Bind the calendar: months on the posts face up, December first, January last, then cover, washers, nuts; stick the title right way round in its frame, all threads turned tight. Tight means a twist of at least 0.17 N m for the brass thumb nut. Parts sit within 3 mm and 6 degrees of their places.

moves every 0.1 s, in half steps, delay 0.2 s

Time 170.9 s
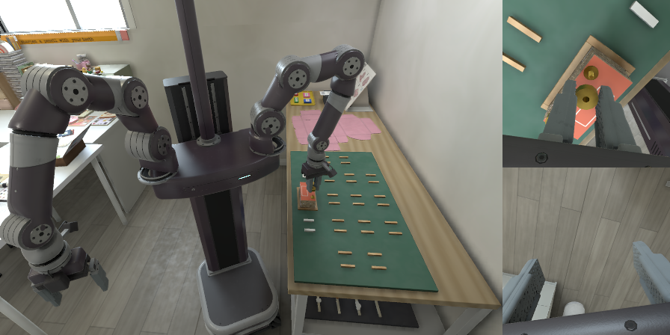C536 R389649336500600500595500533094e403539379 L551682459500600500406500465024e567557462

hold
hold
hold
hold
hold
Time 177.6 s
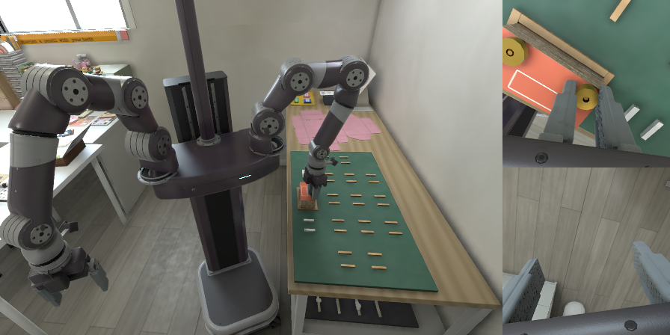C536 R389649336500600500595500533094e403539379 L552688455500600500530500405023e570563456

hold
hold
L498498500500486500500
L498500500500444498500
L498502500500408498500
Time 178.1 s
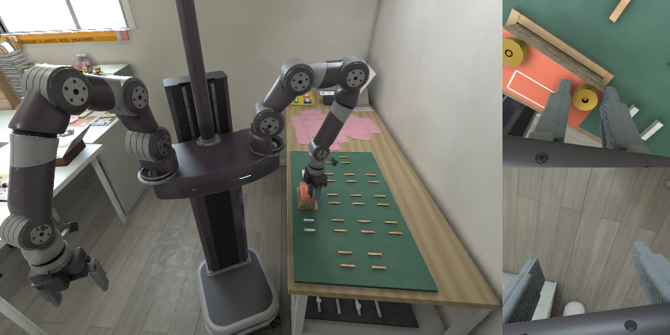C536 R389649335500600500595500533094e403539379 L553688454500600500532501405033e570563456

L498502502500394498500
L500500502500392500500
L500498500500390500500
L500498500500390498500
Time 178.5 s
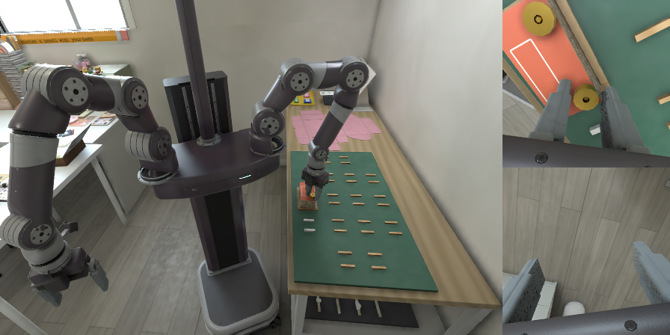C536 R389649335500600500595500533094e403539379 L552689455500600500584500446033e570564456

L500500500500392498500
L498500500500392500500
L498498500500392500500
L500498500500392500500
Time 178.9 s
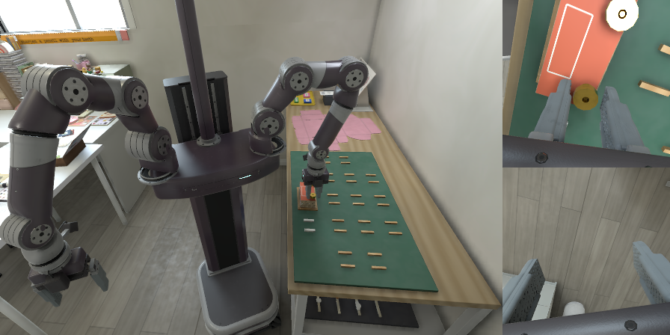C536 R389649335500600500595500533094e403539379 L552689454500600500597499526033e570564456

L500500500498392498500e505500503
L498500502500390498500
L498500502500392500500
L500498500498392500500
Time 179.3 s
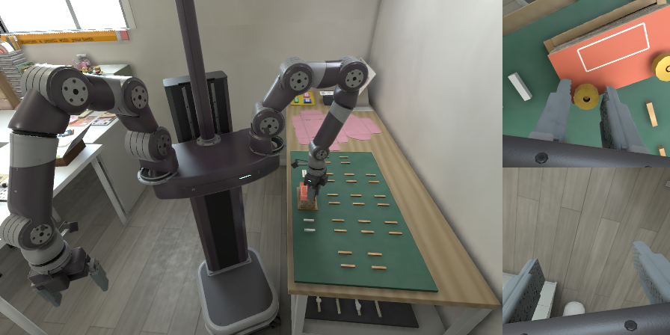C536 R389649335500600500595500533094e403539378 L552689454500600500546500589033e570564456

L500498500500390498500
L498498500500392498500
L498498500500390498500
L498500500500390500500
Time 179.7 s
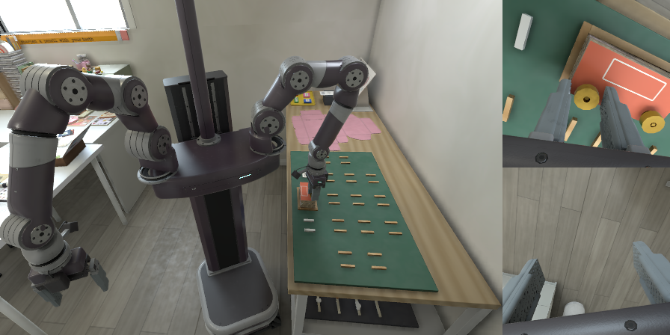C536 R389649336500600500595500533094e403539378 L552689454500600500466500594033e570563456

Re500500502 L500500500498390500500e507502503
L500498500498392498500
L500498502500392498500
L498500502500392500500
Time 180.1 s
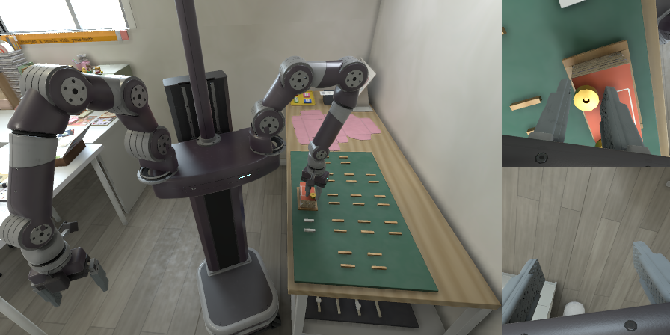C536 R389649335500600500595500533094e403539378 L552689454500600500407500537033e570564456

L498500500500390500500
L500498500500392500500
L500498500500392498500
L500500500500390498500
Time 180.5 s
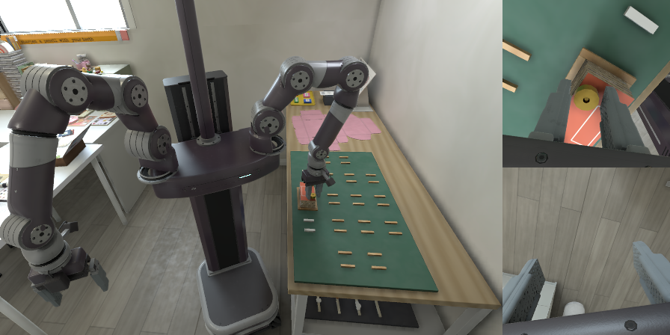C536 R389649336500600500595500533094e403539378 L552689454500600500410500457033e570564456

L500500500500390500500
L498498502500404500487
L500498502500446500500
hold
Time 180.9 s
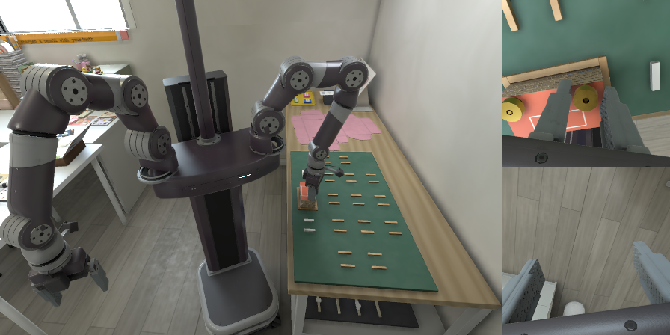C536 R389649336500600500595500533094e403539378 L552689454500600500470500405033e570563456

hold
L498500500500514500500
L498500500500556500495
L498500500500594500500
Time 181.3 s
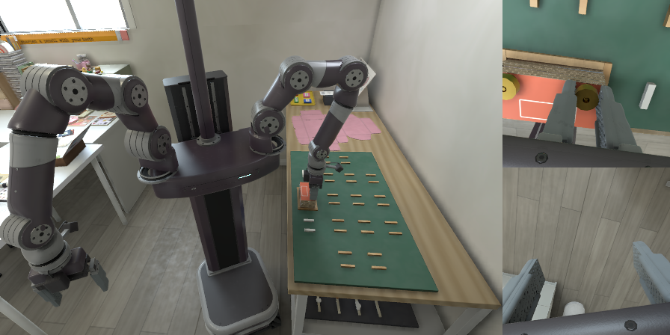C536 R389649335500600500595500533094e403539378 L552689455500600500483500401024e570563456

L498500500500608500500
L498500500500608500500
L498500500500610500500
L498500500500610502500
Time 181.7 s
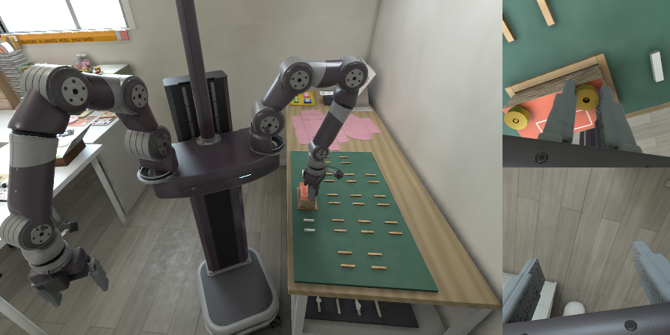C536 R389649335500600500595500533094e403539378 L552689455500600500425500434024e569564456

L500500500500610502500
L500500500500610500500
L498500500500608500500
L498500500500608502500
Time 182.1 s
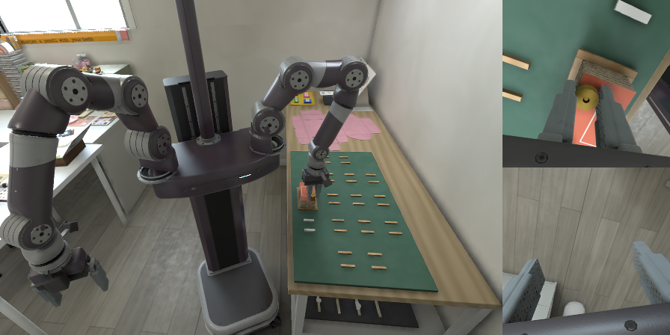C536 R389649336500600500595500533094e403539378 L552689454500600500401500512024e569564456

L498500500500610502500
L498500500500608502500
L498500500500608500500
L498500500502610500500
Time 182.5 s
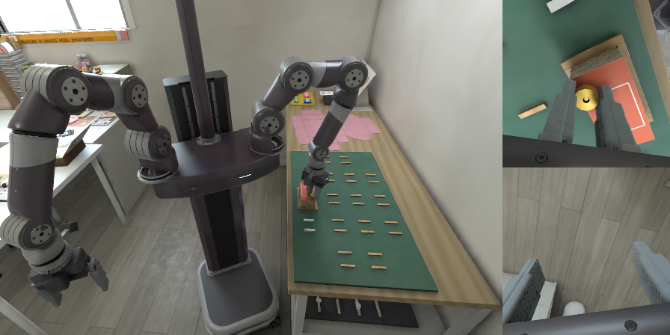C536 R389649335500600500595500533094e403539378 L552689454500600500442500581024e569564456

L500500500502608502500
L500500500502608502500
L500500500500608500500
L500500502500610500500
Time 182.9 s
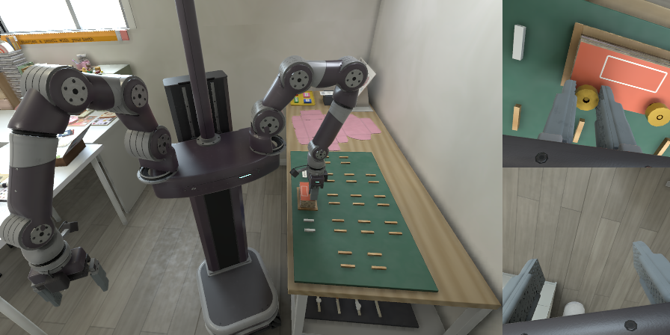C536 R389649335500600500595500533094e403539378 L552689454500600500521500598024e569564456

L500500502500608502500
L500500500502608500500
L500500500502608500500
L500500500500610500500
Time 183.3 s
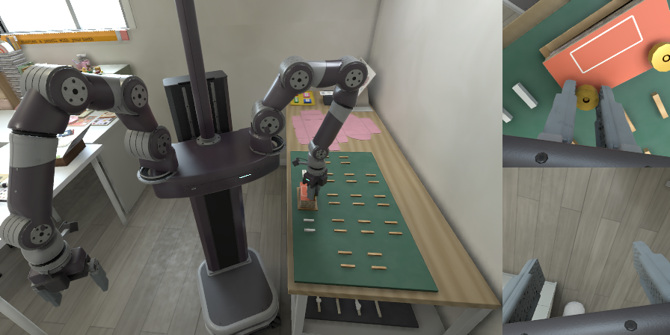C536 R389649336500600500595500533094e403539378 L552689455500600500586500551024e570564456

L500500500500610500500
L500500500500612500500
L500498500500610500500
L500498500500610500500
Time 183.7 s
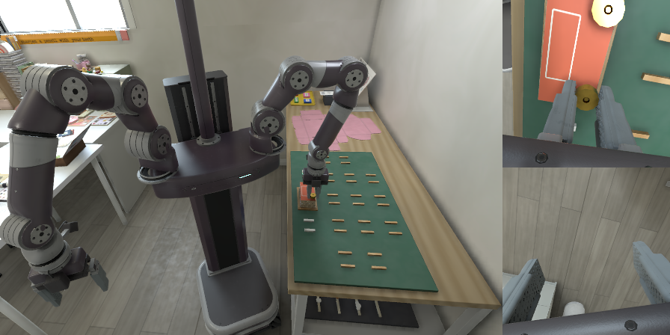C536 R389649336500600500595500533094e403539378 L552689455500600500595500470024e570564456

L500500500500610500500
L498500500500596500500
L498500500500554500500
hold
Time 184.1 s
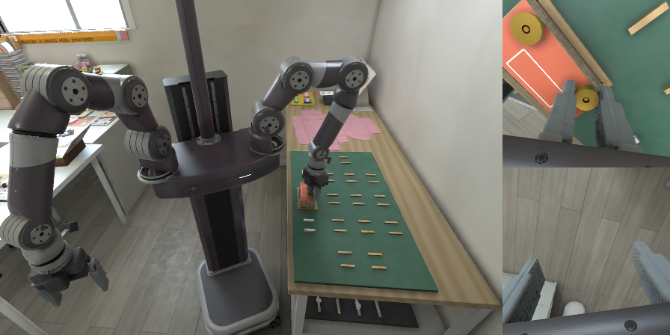C536 R389649336500600500595500533094e403539378 L552689454500600500543500410024e570564456

hold
hold
hold
hold
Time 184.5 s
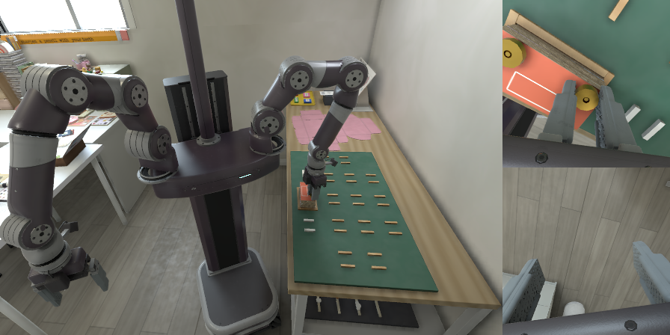C536 R389649336500600500595500533094e403539378 L552689454500600500529500404024e570564456

L500498500500500500510
L500498500500500500509
hold
hold
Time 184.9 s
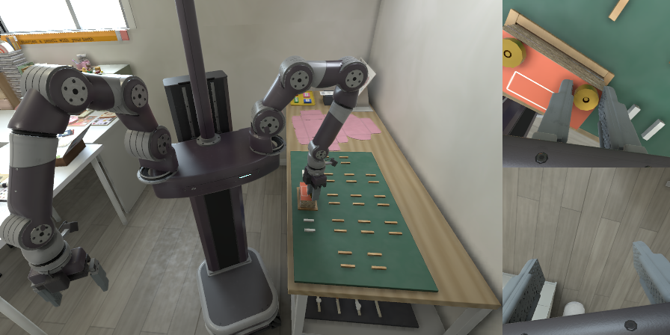C536 R389649336500600500595500533094e403539378 L552689454500600500529500404034e570564456

L498500502500480500500
L498500502500436500500
L500500500500402500500
L500498500500392500500
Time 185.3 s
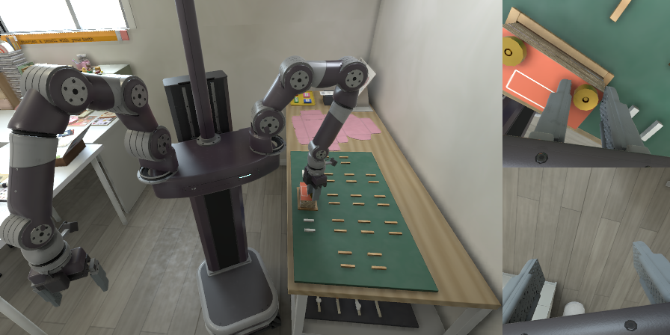C536 R389649335500600500595500533094e403539378 L552689455500600500541500409033e570564456

L500498500500392500500
L498498500500390498500
L500500500500392498500
L500500502500390500500
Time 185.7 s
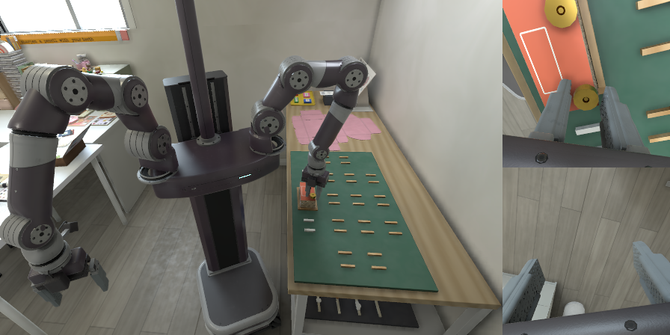C536 R389649335500600500595500533094e403539378 L552689454500600500594500467033e569564456

L500498502500392500500
L500498500500390500500
L498500500500392500500
L498500500500392498500
